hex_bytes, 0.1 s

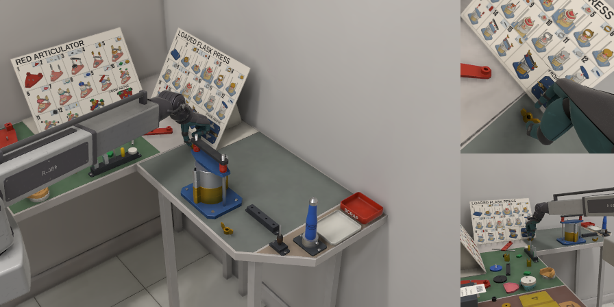R -134 1150 1722, 0 100 0, 62 0 78, 14, tips 15 24 122, 15 70 123, 6 36 87, -8 32 78, -18 32 70. Base. Camera 2029, -1 57 82, 100 1 0

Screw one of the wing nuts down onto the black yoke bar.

8057FF856800800800D9E800800800800800800800800800800800800800800800800800800
